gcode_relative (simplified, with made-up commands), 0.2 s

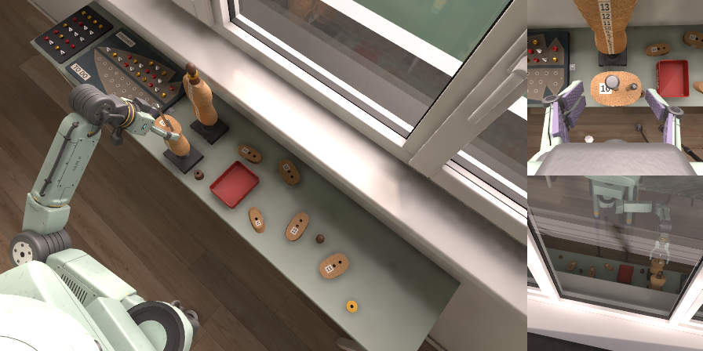R 544 441 214, 45 4 -89, 5 -100 -2, 97. Base. Camera 410 -127 1006, 27 30 -92, 71 -70 -2

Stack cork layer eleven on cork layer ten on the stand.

G91 G1 X-24.9 Y-24.2 Z10.4 A0.1 B0.0 C2.6 S105.5
